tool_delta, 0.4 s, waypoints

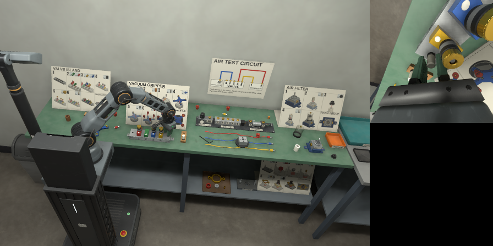R -40 1257 1255, 0 100 0, -68 1 73, 23. Base. Camera 1323, 4 68 73, 100 -5 0

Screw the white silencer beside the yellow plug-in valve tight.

R499499500500500464500 B500500500
